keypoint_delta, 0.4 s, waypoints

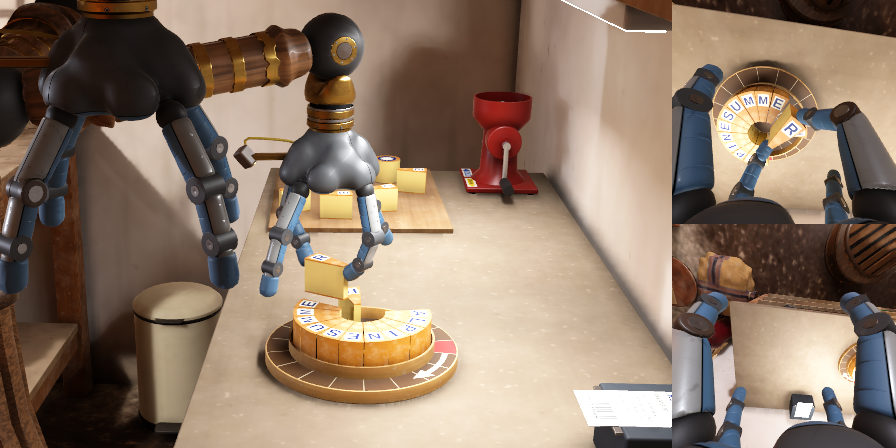R -166 262 760, 0 100 0, 64 0 77, 195, tips 0 -110 179, 109 0 179, 0 109 179, -109 0 179. L -4 450 1211, 0 100 0, -77 0 64, 55, tips 0 38 179, 115 0 177, 0 -37 179, -124 0 174. Base. Camera 573, 0 31 95, 100 -1 0

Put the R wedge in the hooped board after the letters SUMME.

R500500500500499500500500500r500500500 L502502502511500491489500509t500491496i500500500m500512495r495500496
